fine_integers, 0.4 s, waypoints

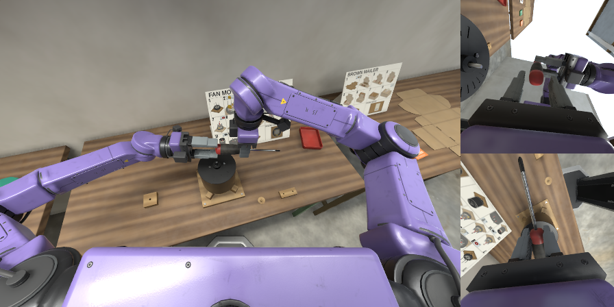R 403 -43 301, -1 0 -100, -100 1 1, 27. L 403 52 304, 0 -100 -6, 1 -6 100, 49. Base. Head 0 57. Camera 120 0 718, 54 0 -84, 0 -100 0
40261,-4267,30083,22044,-22363,-90,2650,40256,5198,30421,16278,48,-69,4888,0,0,0,17,10014

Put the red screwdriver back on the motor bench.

42365,-7575,26443,26697,-16475,-73,1654,40477,14092,30771,19761,-246,8,4888,-4,-1,-1,20,9991
